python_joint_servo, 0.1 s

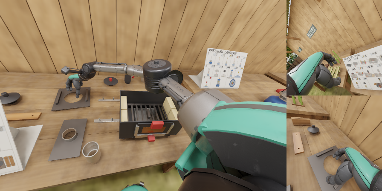R joints 97 27 -102 53 104 -34 16, 735 -120 80, -7 33 -94, 98 18 -1, 67, tips 15 6 124, 24 87 125, 7 88 125, -10 40 66, -21 39 60. L joints 123 108 -77 123 85 -57 18, 483 436 425, 47 -1 -88, -88 0 -47, 47, tips 15 -16 124, 24 -77 125, 6 -77 126, -10 -40 66, -22 -39 59. Torso joints 149. Base. Head -43 32. Camera 177 -61 533, 47 -58 -66, -66 -73 17
right.servo_j([1.689, 0.473, -1.777, 0.925, 1.814, -0.588, 0.279])
right.gripper.move(0.067)
right.move_thumb(0.015, 0.006, 0.124)
right.move_index(0.024, 0.087, 0.125)
right.move_middle(0.007, 0.088, 0.125)
right.move_ring(-0.010, 0.040, 0.066)
right.move_little(-0.021, 0.039, 0.060)
left.servo_j([2.155, 1.890, -1.337, 2.139, 1.481, -0.986, 0.312])
left.gripper.move(0.047)
left.move_thumb(0.015, -0.016, 0.124)
left.move_index(0.024, -0.077, 0.125)
left.move_middle(0.006, -0.077, 0.126)
left.move_ring(-0.010, -0.040, 0.066)
left.move_little(-0.022, -0.039, 0.059)
torso.move(0.149)
base.move(0.000, 0.000, 0.000)
head.move(-0.750, 0.552)

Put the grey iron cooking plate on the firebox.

right.servo_j([1.695, 0.480, -1.783, 0.941, 1.806, -0.585, 0.292])
right.gripper.move(0.066)
right.move_middle(0.007, 0.087, 0.125)
right.move_ring(-0.010, 0.040, 0.065)
right.move_little(-0.021, 0.039, 0.059)
left.servo_j([2.157, 1.897, -1.335, 2.141, 1.485, -0.986, 0.308])
left.move_index(0.024, -0.078, 0.125)
left.move_middle(0.006, -0.078, 0.126)
base.move(0.022, -0.003, -0.001)
